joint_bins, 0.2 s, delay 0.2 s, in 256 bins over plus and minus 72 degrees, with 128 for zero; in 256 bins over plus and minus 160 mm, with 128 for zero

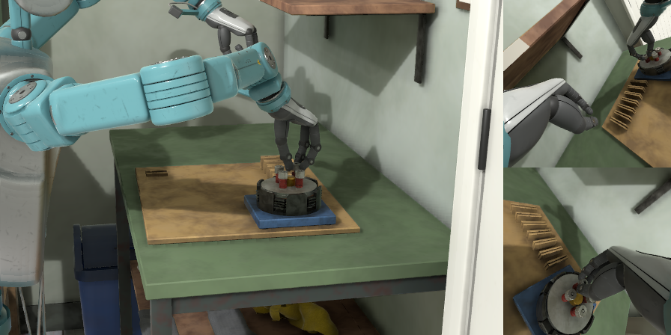R joints 141 62 -118 112 78 -61 50, 585 -287 109, -1 0 -100, 100 8 -1, 7, tips 15 36 124, 24 57 125, 6 59 125. L joints 145 26 -111 89 -72 44 -159, 622 25 235, 13 -12 -98, -73 66 -17, 1, tips 16 -35 124, 16 -59 125, 7 -43 74. Torso joints 137. Base. Camera -154 -1614 561, 42 86 -29, 90 -44 1

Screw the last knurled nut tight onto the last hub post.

124 113 130 119 133 103 168 0 128 128 128 128 128 128 128 128 128 128 128 128 128 128 128 128 4 128 128 128 128 128 128 128 128 128 128 128 128 128
